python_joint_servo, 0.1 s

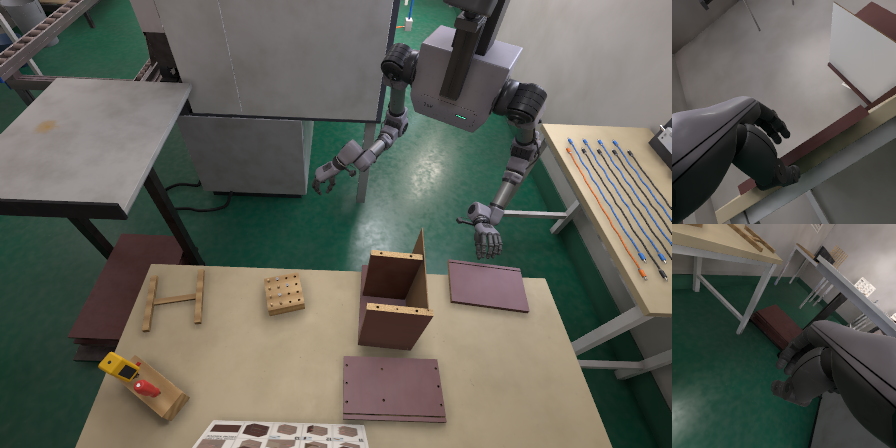R joints -23 0 120 -29 -67 49, 338 -344 775, 7 -2 -100, 71 -70 7, 17, tips 15 31 124, 22 63 125, 5 63 125, -11 40 66, -27 37 59. L joints -41 15 89 -136 -56 158, 286 343 781, 81 37 -45, -41 -19 -89, 42, tips 15 -18 124, 23 -75 125, 5 -76 125, -13 -75 122, -34 -76 109. Torso joints 431. Base. Camera 1184 207 1855, -53 -30 -79, -53 85 3
right.servo_j([-0.404, -0.004, 2.094, -0.500, -1.164, 0.855])
right.gripper.move(0.017)
right.move_thumb(0.015, 0.031, 0.124)
right.move_index(0.022, 0.063, 0.125)
right.move_middle(0.005, 0.063, 0.125)
right.move_ring(-0.011, 0.040, 0.066)
right.move_little(-0.027, 0.037, 0.059)
left.servo_j([-0.707, 0.255, 1.550, -2.376, -0.980, 2.763])
left.gripper.move(0.042)
left.move_thumb(0.015, -0.018, 0.124)
left.move_index(0.023, -0.075, 0.125)
left.move_middle(0.005, -0.076, 0.125)
left.move_ring(-0.013, -0.075, 0.122)
left.move_little(-0.034, -0.076, 0.109)
torso.move(0.431)
base.move(0.000, 0.000, 0.000)

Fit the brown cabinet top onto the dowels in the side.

right.servo_j([-0.402, -0.005, 2.094, -0.501, -1.165, 0.855])
right.move_ring(-0.012, 0.040, 0.065)
left.servo_j([-0.687, 0.261, 1.534, -2.371, -0.974, 2.764])
left.move_index(0.023, -0.075, 0.126)
left.move_ring(-0.014, -0.076, 0.122)
left.move_little(-0.034, -0.077, 0.109)
